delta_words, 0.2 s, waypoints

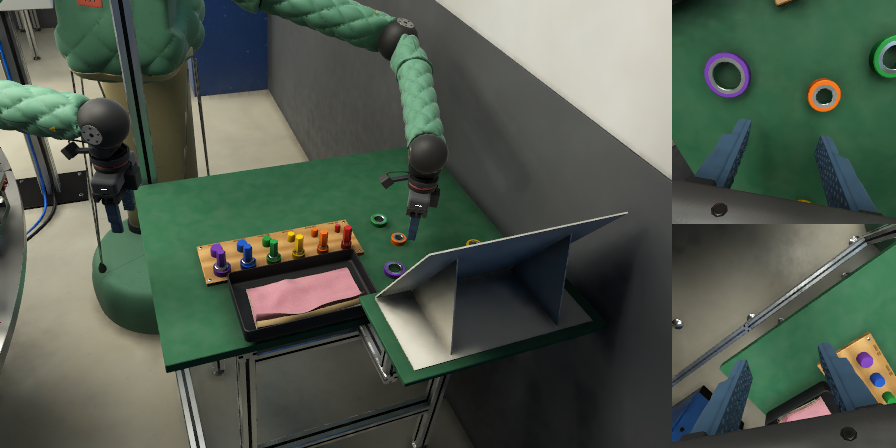R -367 759 893, 0 100 0, 5 0 100, 59. L 252 898 1076, 0 100 0, 19 0 98, 57. Base. Camera 1771, 5 64 76, 100 -7 0

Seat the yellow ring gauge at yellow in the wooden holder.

R right 0 cw 1 L right 90 down 9 away 17 ccw 8 open 3 B500500500
